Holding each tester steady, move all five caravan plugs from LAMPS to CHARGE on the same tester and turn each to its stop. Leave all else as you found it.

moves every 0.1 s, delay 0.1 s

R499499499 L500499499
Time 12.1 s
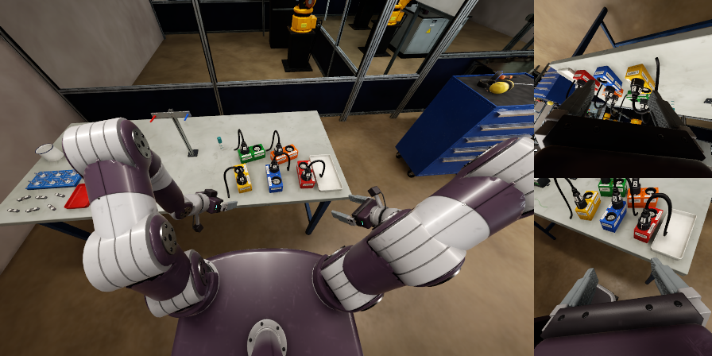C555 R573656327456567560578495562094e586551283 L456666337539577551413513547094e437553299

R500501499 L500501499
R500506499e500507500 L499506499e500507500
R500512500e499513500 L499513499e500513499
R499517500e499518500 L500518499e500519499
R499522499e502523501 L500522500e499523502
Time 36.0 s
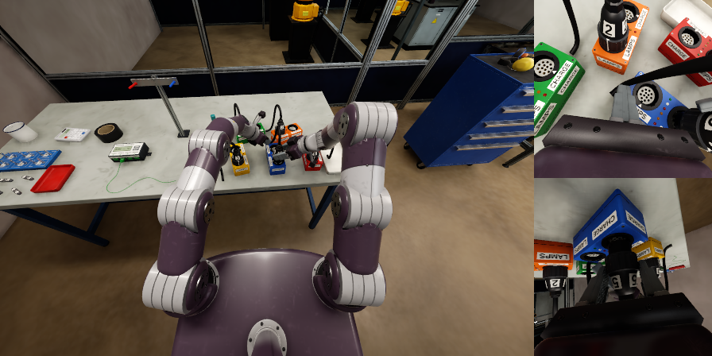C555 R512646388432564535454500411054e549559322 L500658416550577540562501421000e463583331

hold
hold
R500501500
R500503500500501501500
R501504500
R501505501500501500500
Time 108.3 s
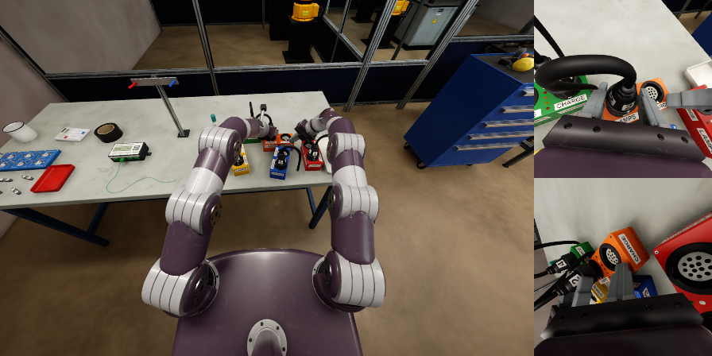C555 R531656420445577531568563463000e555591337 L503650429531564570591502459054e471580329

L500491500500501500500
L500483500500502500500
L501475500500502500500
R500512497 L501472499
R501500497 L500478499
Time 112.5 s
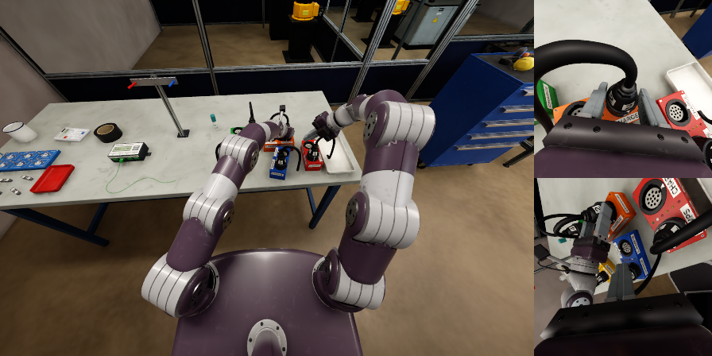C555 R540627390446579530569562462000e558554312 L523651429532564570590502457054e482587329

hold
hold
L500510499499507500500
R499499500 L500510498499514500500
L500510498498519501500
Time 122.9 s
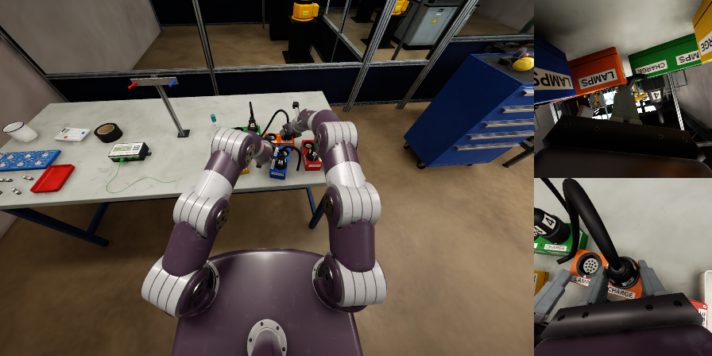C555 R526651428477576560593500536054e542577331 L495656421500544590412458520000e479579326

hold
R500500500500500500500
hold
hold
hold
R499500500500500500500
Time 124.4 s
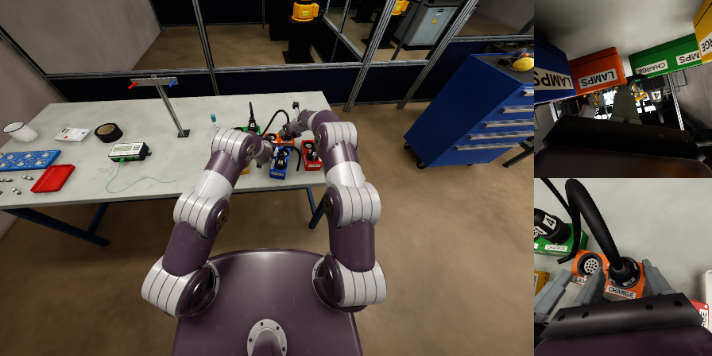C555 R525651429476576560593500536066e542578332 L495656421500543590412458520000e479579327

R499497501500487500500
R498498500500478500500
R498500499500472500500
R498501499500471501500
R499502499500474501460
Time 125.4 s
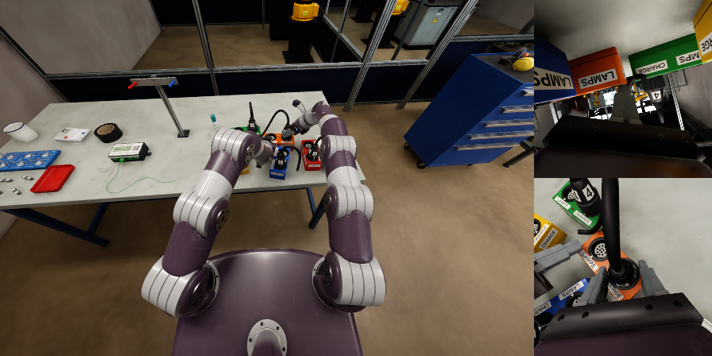C555 R525650428449576539560499580054e551594338 L495656421500544590412458520000e479579326

R499502500500510501500
R499502500499516500500
R499502500499520500500
R499502500499520500500
R499502500499518500500
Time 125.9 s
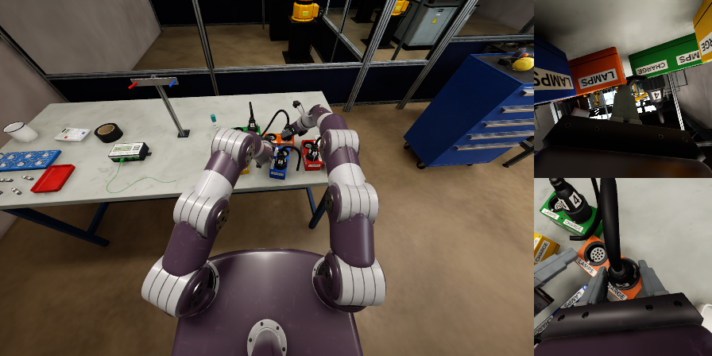C555 R525651429459576551578499563054e547583334 L495656421500543590412458520000e479579327

R499502500499513500500
R499501500499506500512
hold
hold
hold
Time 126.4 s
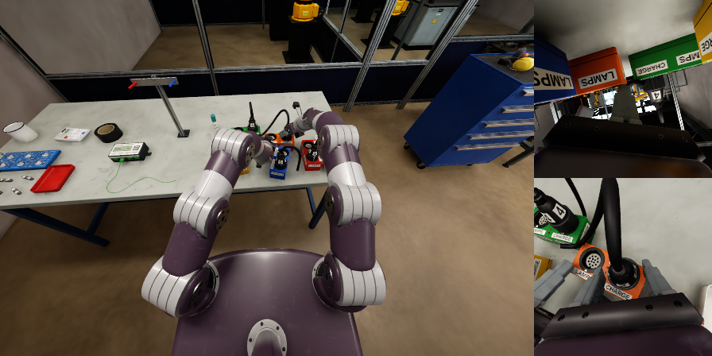C555 R525651428467576556586500551066e545581333 L495656421500543590412458520000e479579327

hold
R499500500500493500500
R499500499500483500500
R499501500500476500500
R498501500500474501460
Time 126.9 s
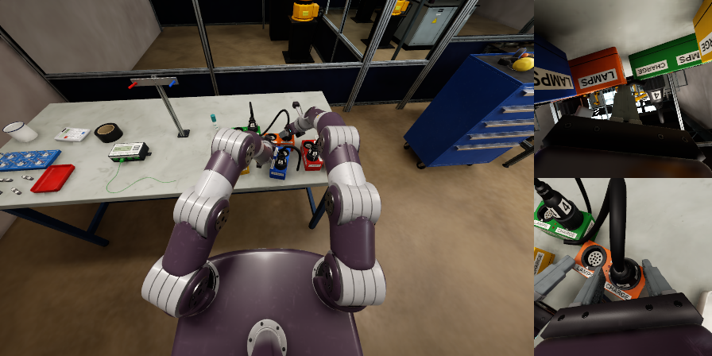C555 R525651428459576550577500564066e548586335 L495656421500544590412458520000e479579326

R499500499500480501460
R500500499500490501460
R499500499500497501490
R499500500500500501490
R499501500500505501490
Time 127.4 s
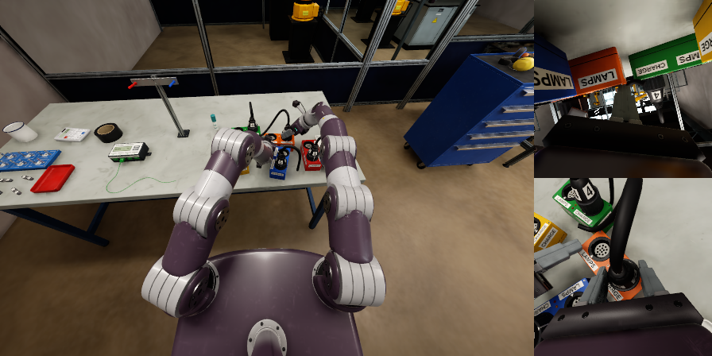C555 R525651428448576539560499580054e551595338 L495656421500544590412458520000e479579326

R500501501500513501500
R500501501500519500500
R500501501500523500500
R500501501500526500500
R501501501499527500500
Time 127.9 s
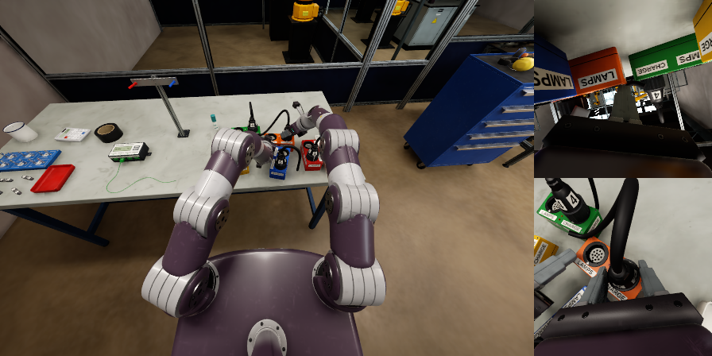C555 R525651428461576552580500560054e546582334 L495656421500543590412458521000e479579327

R501501501499525500500
R501501502500522500500
R500500502500516500500
R500500502500509500500
hold
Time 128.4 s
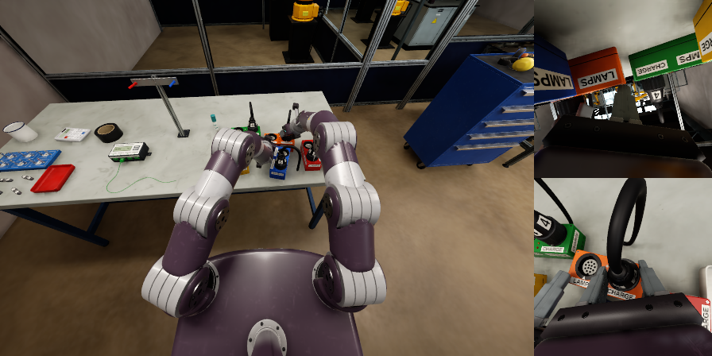C555 R526652428481577561595500530054e541577332 L495656422500543590412458520000e479579327

hold
L499513497
R499499501501502500500 L499506496
R499498500501500500500 L499498495
L498489490
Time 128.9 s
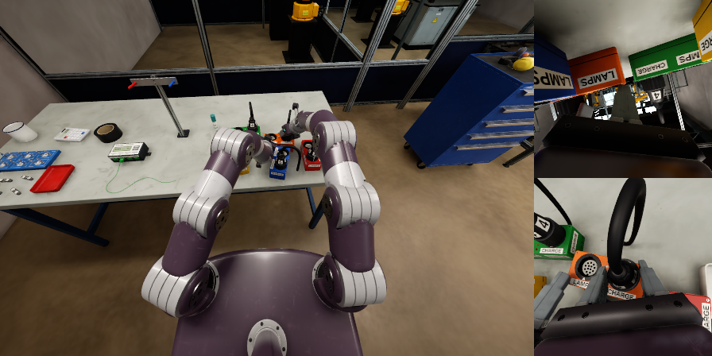C555 R525652427481577561595500530054e541577330 L494656421500545589412458521000e479579326

R500498499500500500500 L498481485
R502498501500498500500 L499480485
R505498505500496500500 L499485488
R508499509501494500500 L499491493
R510499512501493500500
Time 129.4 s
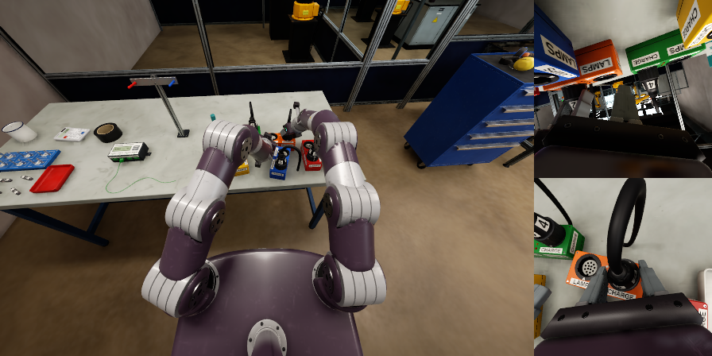C555 R528652430477577560593500536054e543579332 L494649414500547588412458522000e478569320

R510499513500492500500
R511499514501491500500
R510499514501492500500
R510499513500493500500
R508499511501494500500
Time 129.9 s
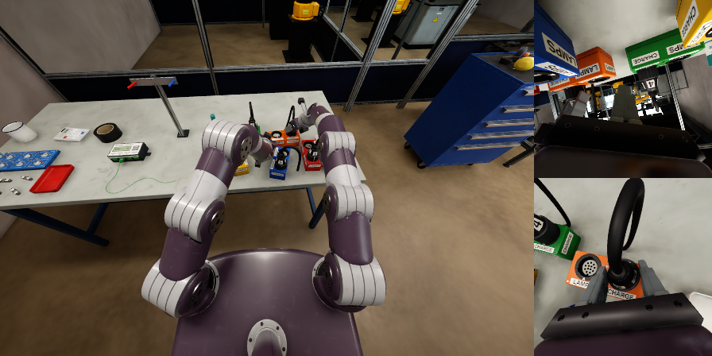C555 R533651437468577555586500551054e549594337 L494649414500547588412458522000e478569320

R506499507501496500500
R502499502500498500500
hold
R500499498
hold
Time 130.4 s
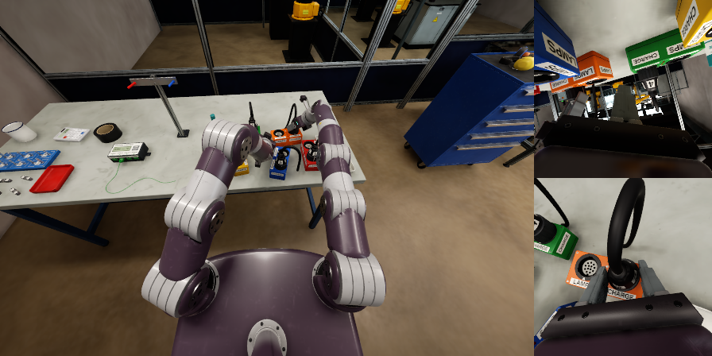C555 R535651440465577554584500554054e551604339 L494649414500547588412458522000e478569320

hold
hold
hold
R499499497500500500522
hold
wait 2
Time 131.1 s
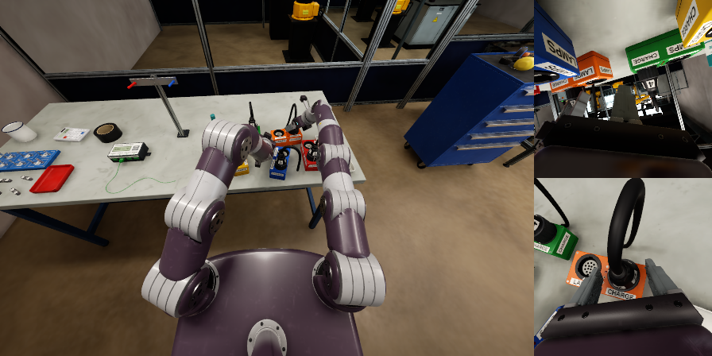C555 R535651440465577554584500554076e551604339 L494649414500547588412458522000e478569320

R501496495 L498492496500500499500
R503490491 L497479491499500497500
R506483486 L499467483499499495500
R508480483 L503461474499499494500
R509477480500501500500 L509459468500499494500
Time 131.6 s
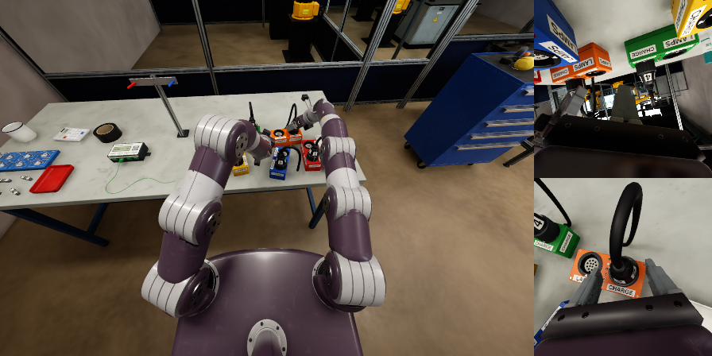C555 R537647436465577554584500554076e552590336 L494639409502548588410463522000e476558312

R509476477500502500500 L515461465500499494500
R510473472499503500500 L521464464500498494500
R512470467499503499500 L524467463501497495500
R514467462499504499500 L527471464501496495540
R514466459499504499500 L528477466502496495540
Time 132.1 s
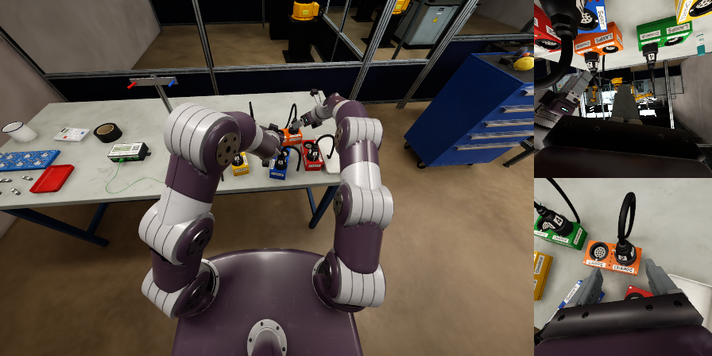C555 R543633422468576556587499550076e554565322 L504620391503546589406472518000e476544294

R513466458499504499500 L530485468502496495540
R513468458498505499500 L531495469502495495540
R512473457498505499500 L532505471502495495537
R512478456498505498500 L533515473502495495500
R511487457498505499500 L533523475503495494500
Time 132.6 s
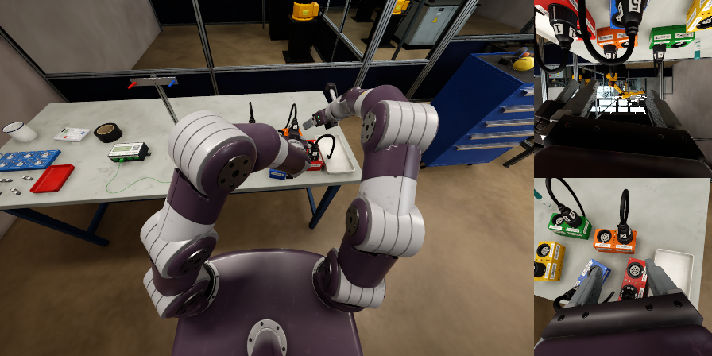C555 R550617400475577559591498541076e553546301 L521616375500542591402481509087e486546287

R509496460498505500500 L532530479503495494500
R507506465498505500500 L531535483502496495500
R506514471498504500500 L530537488502496495500
R505522478499503500500 L529539493503497495500
R504529486499503500500 L529541497503498495500
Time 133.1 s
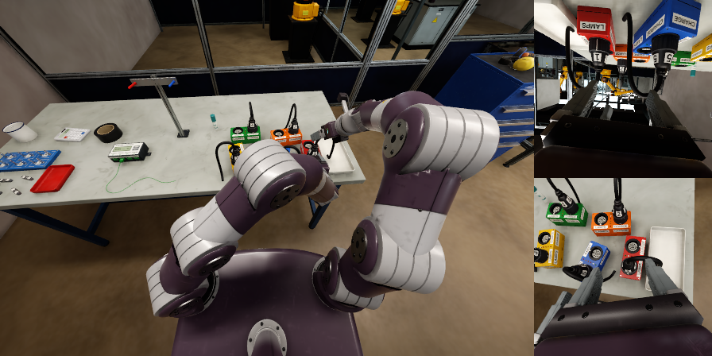C555 R555618382480578559594499534076e552541289 L537632367495539592401489499087e502558288

R502534496499503500500 L528542502502499495500
R502536505 L526542507502499495500
R502533511500501500500 L521538510502500495500
R502525513 L514530511502501496500
R500514510 L507519508
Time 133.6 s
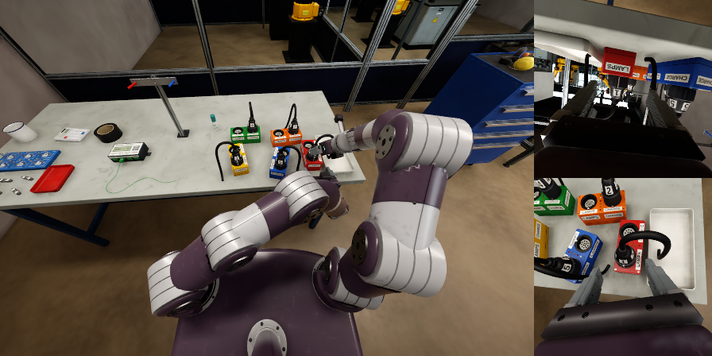C555 R557638382482579559596500530076e554550297 L552656369494535594400498494087e517585293

R499504505501500500500 L502507504
L500500500500501499500
R499498499 L499499499
R499499499
R498502502 L499500504
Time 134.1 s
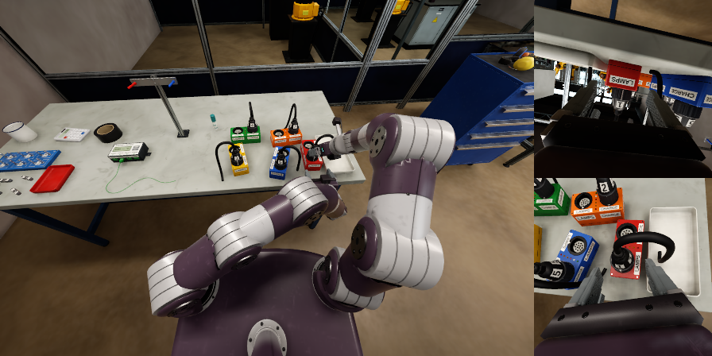C555 R557640385482578560596500529076e555551299 L553660371496534594400500495087e518587294

R496507505 L499503511500501500500
R495512508501501501500 L499507517
R494516511 L499509521500501500500
R494517512 L498509522500501500500
R494515511 L498507521
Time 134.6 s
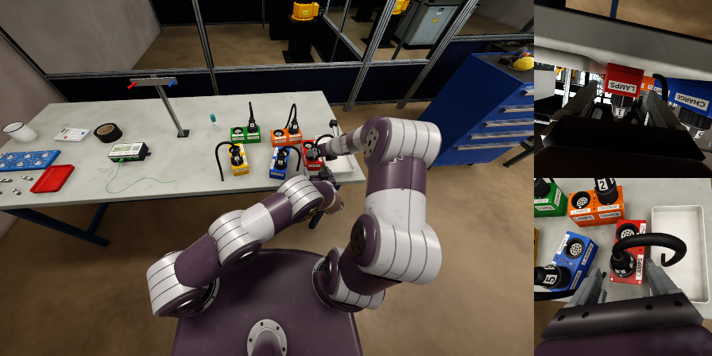C555 R555647389482578560596500529076e555557304 L553664379496534594400500496087e517593299

R495511509501501500500 L499505517
R497508505 L499503512
R498504503 L499501506
R499501500500500500500 L500499502
L499499500500501500500
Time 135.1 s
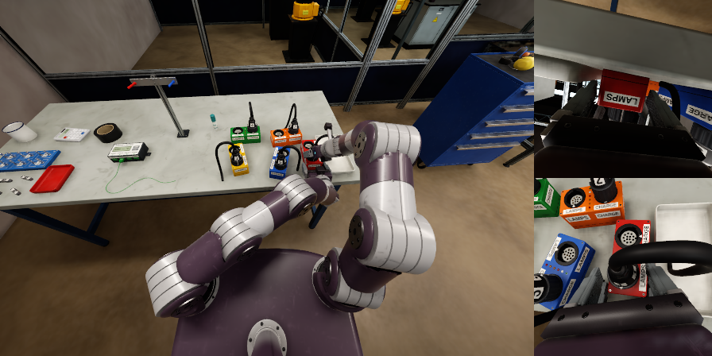C555 R554652393482577561596500528076e554561308 L553666387497534594400500497087e516597302

hold
R499498499500500500460 L499499499500500500460
R499499499500500500460 L499499499500500500460
R499499499500500500460 L499499499500500500490
R499499500500500500490 L499499499500500500490
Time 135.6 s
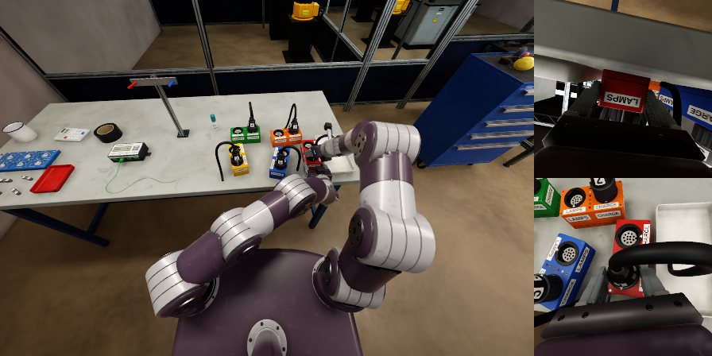C555 R554652393482578560596501528054e554561308 L553666387497534594400500497075e516597302

R499499499500500500490 L499499499500500500490
R499499499500500500490
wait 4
R499499499500491500500
R498498499500481500500
R498498499501473500500
R498498499501469500500
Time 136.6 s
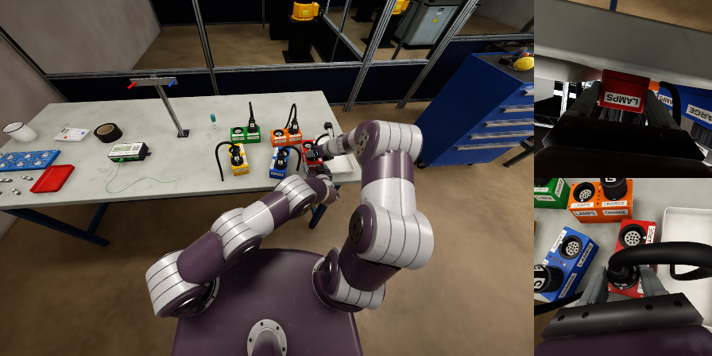C555 R553652393472578556590501543054e556561309 L553666387496535594400499496075e516598302

R498498498501468500500
R497497498501468500500
R497498498501472501500
R498498498501478501500
R498498498501487501500
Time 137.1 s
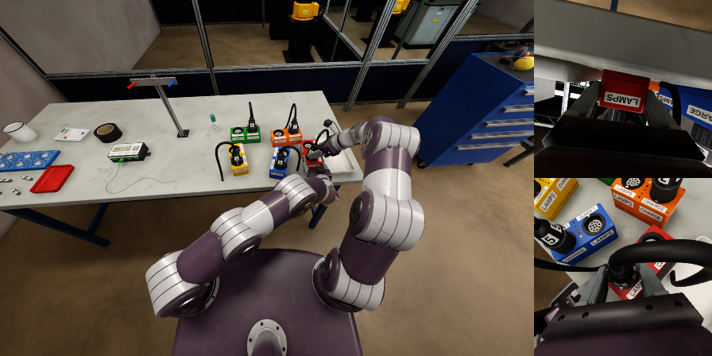C555 R553651392447578533552500585054e565570318 L553666387497535594400500497075e516597302

R498499498501495500512
hold
hold
hold
R499499499500501500500
R499498500500509500500
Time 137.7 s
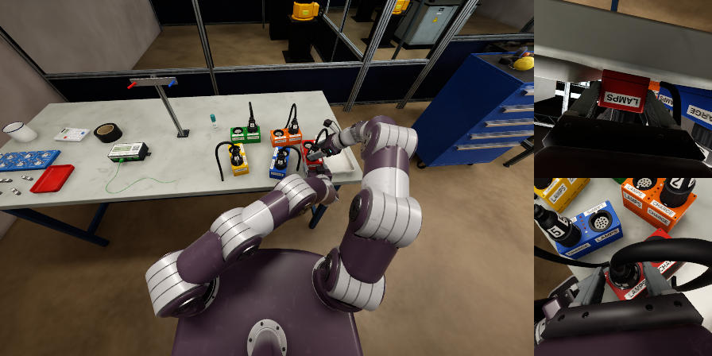C555 R553651392445578531549499587066e565570318 L553666387497535594400500497075e516597302

R500498501500519500500
R500499500500526500500
R501499500500530500500
R501499500500532500500
R501499500499531499500
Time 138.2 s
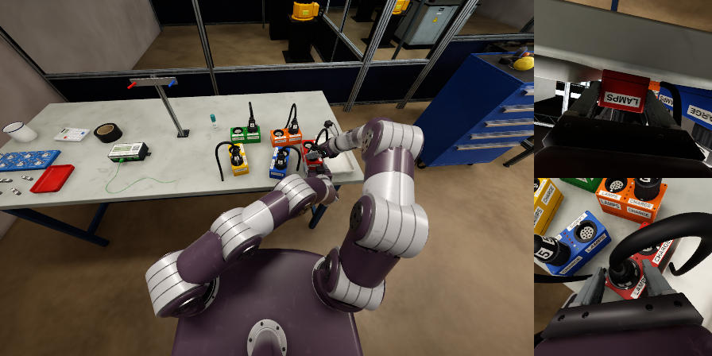C555 R553651393462577551580500560066e559563311 L553666387497535594400500497075e516597303

R501499500499528499500
R501498500500523499460
R500499499500514500460
R500499499500505500460
R500499499500500500490
